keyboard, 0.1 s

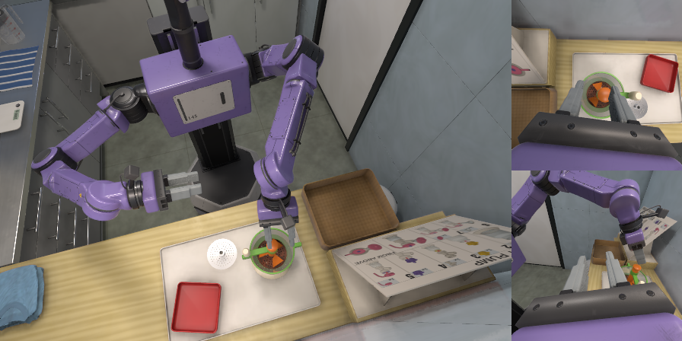R -175 631 299, 94 20 29, 33 -27 -90, 34. L 38 732 176, 8 84 -54, -100 4 -9, 47. Base. Camera 950, -3 88 46, 100 4 0

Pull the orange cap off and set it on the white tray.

R> d7 f18 s15 i1 e1 j2 L> a1
